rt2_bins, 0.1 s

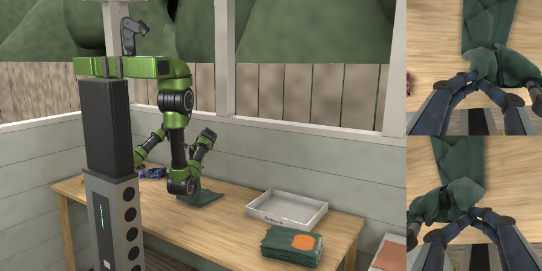R 387 -35 1011, -3 10 -99, -2 -99 -10, 0, tips 0 -10 144, 12 3 147, -12 2 146. L 389 84 1010, -3 -10 -99, 0 -99 10, 0, tips 0 11 145, 12 -3 147, -12 -2 146. Base. Camera -896 -1204 1659, 73 63 -25, 65 -76 -2

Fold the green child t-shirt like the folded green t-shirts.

0 136 128 124 129 134 128 254 128 128 128 128 128 128 128 128 128 136 129 124 129 134 128 255 128 128 128 128 128 128 128 128 128 128 128 128
